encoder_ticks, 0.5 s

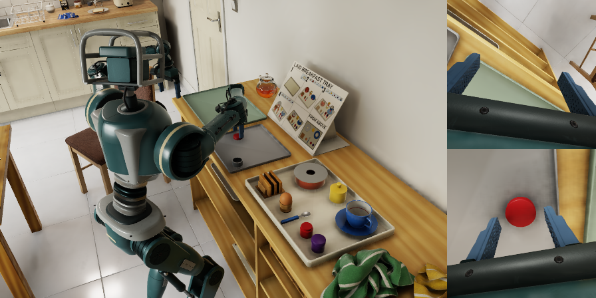R joints 88 -12 -106 34 -77 79 -111, 572 54 35, 0 1 -100, 40 92 1, 62. L joints 103 66 -84 105 100 -105 41, 420 332 215, 0 0 -100, -1 100 0, 110. Torso joints 381. Base. Camera -560 -1049 976, 57 61 -55, 70 -71 -6
3054,1908,837,2435,1168,2950,783,62,3215,2804,1094,3247,3186,848,2517,110,381,0,0,2048

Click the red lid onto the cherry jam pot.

3032,1899,830,2416,1161,2935,775,62,3215,2804,1094,3247,3186,848,2517,110,381,0,0,2048
